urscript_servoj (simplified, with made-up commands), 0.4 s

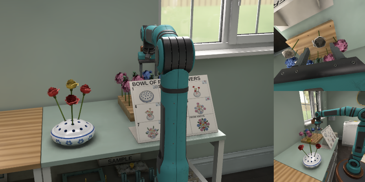R joints -6 -6 99 0 74 0, 660 62 1024, 20 2 -98, -11 99 0, 68. Base. Camera -901 121 1423, 95 0 -30, 0 -100 -1
servoj([-0.1071, -0.0987, 1.7239, -0.0038, 1.2966, 0.0017])
rq_move(97)
set_base([0.000, 0.000, 0.0000])

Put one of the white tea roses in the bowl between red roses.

servoj([-0.1070, -0.0860, 1.7716, -0.0038, 1.2373, 0.0019])
rq_move(80)
set_base([0.000, 0.000, 0.0001])
